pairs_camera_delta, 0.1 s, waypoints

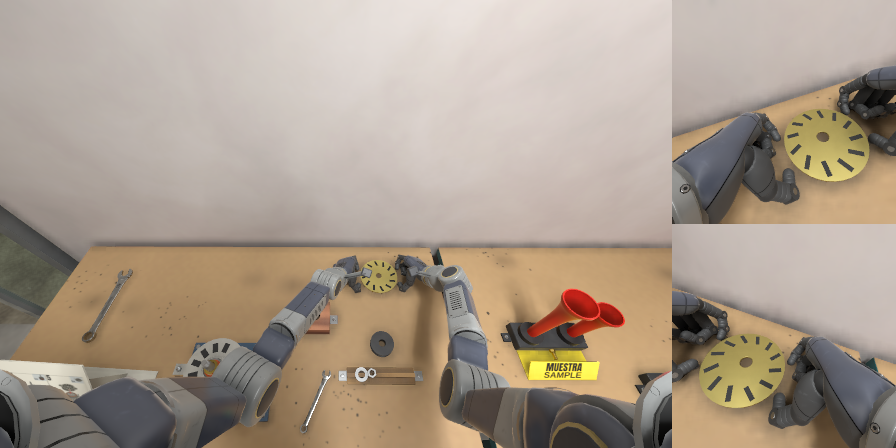R 205 181 908, -44 58 68, -1 -76 65, 29, tips 16 16 107, 16 78 107, 7 43 74, -10 40 66, -21 39 59. L 78 183 907, 44 57 69, 1 77 -64, 29, tips 16 -16 107, 16 -78 107, 7 -43 74, -10 -40 66, -22 -39 60. Base. Head 0 50. Camera 810, 0 -64 -77

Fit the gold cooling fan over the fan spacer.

R: position x=-2 y=+1 z=+1 rotation rx=+0.1 ry=-0.5 rz=-0.2 grip=-1 thumb thumb_x=+0 thumb_y=+0 thumb_z=+0 index index_x=+0 index_y=+0 index_z=+0 middle middle_x=+0 middle_y=+0 middle_z=+0 ring ring_x=+0 ring_y=+0 ring_z=+0 little little_x=+0 little_y=+0 little_z=+0 | L: position x=+2 y=+1 z=+1 rotation rx=+0.0 ry=+0.0 rz=+0.1 thumb thumb_x=-1 thumb_y=+0 thumb_z=+0 index index_x=-1 index_y=-1 index_z=+0 middle middle_x=+0 middle_y=-1 middle_z=-1 ring ring_x=+0 ring_y=-1 ring_z=-1 little little_x=+0 little_y=+0 little_z=+0 | base forward=+0 left=+0 turn_left=+0.0
